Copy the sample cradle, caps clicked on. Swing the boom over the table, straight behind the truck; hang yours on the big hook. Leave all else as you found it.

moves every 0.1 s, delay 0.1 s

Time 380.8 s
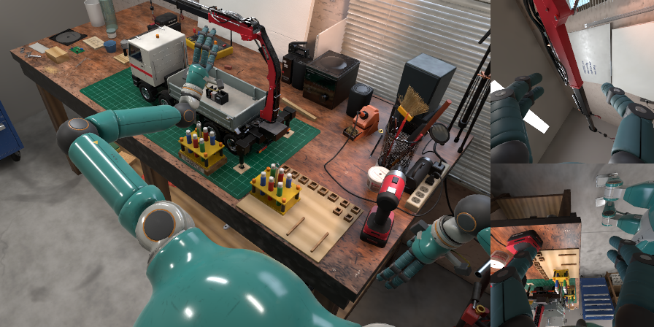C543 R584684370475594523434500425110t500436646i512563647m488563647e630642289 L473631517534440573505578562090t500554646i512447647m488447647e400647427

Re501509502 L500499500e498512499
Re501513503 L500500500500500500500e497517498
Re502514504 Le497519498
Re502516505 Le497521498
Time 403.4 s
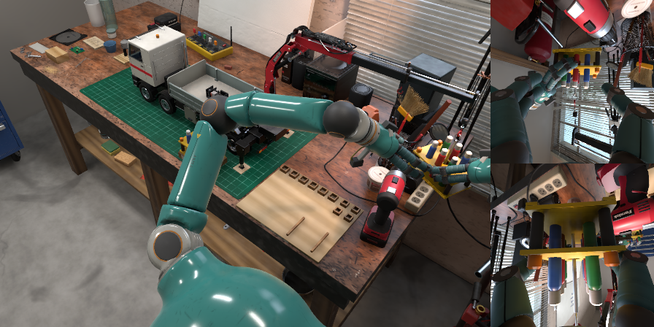C543 R625667426468562572409500459071t500455645i512536646m488550646e635667318 L594649418581556519478500597090t500554646i512447647m488447647e483639439

R500498500
hold
hold
hold
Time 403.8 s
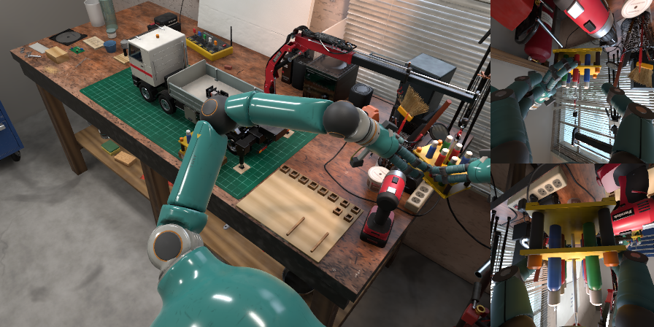C543 R625667426468563571409500459071t500455645i512536646m488551646e635667318 L594649418581556518478500597090t500554646i512447647m488447647e483639439

hold
R500500500t500510500i500493500m500491500
Rt500503500i500498500m500497500
Rt500499500i500501500m500501500
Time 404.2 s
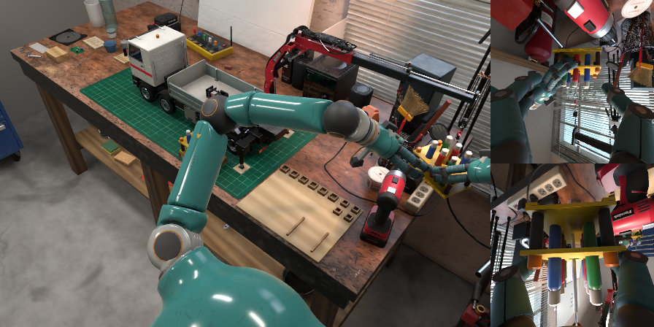C543 R625667426468562571409500459072t500454645i512536646m488551646e635667318 L594649418581556518478500597090t500554646i512447647m488447647e483639439

Rt500498500i500502500m500502500
Rt500497500i500503500m500503500
Rt500497500i500504500m500504500
Rt500488500i500520500m500511500
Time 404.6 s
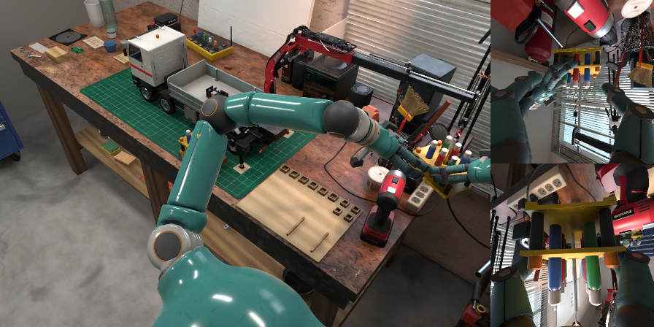C543 R625667425468562572409500459078t500451645i512539646m488553646e635667318 L594649418581556518478500597090t500554646i512447647m488447647e483639439

Rt500482500i500527500m500517500
Rt500486500i500522500m500513500
Rt500492500m500505500
Rm500497501
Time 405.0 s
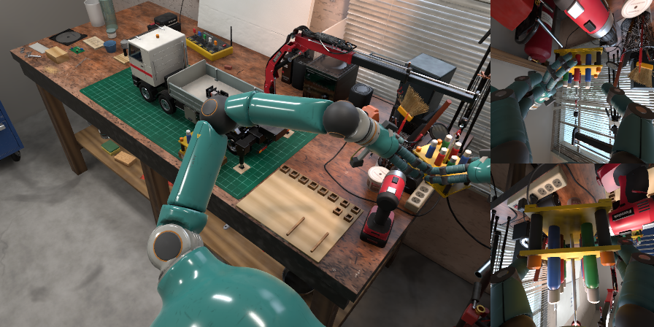C543 R625667425468562571409500459115t500435645i512564647m488569646e635667318 L594649418581556518478500597090t500554646i512447647m488447647e483639439

hold
Rm500497500
hold
R500499499 L499499500
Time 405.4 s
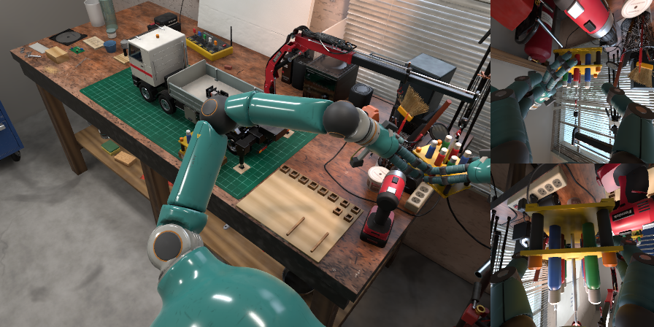C543 R625667425468562571409500459115t500433646i512565647m488565647e635667318 L594649418581556519478500597090t500554646i512447647m488447647e483639439

R502496496 L495497499
R504492491 L490493497
R506486485 L484488496e492499502
R509482479 L479485495e491502504
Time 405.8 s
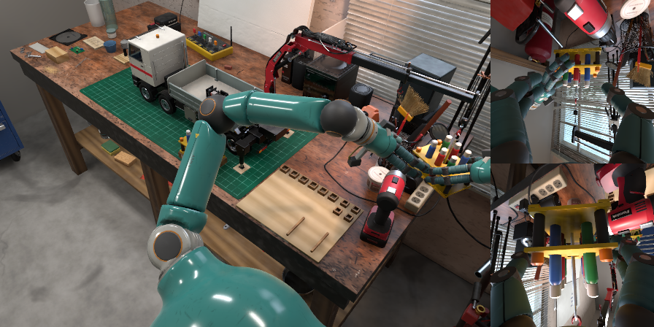C543 R626665423468562571409500459115t500433646i512565647m488565647e635666316 L591647417581556519478500597090t500554646i512447647m488447647e481638439

R511479475 L478486496e490500503
R512477474 L480487496
R510479476 L484489496
R508482479 L488492497e496500501
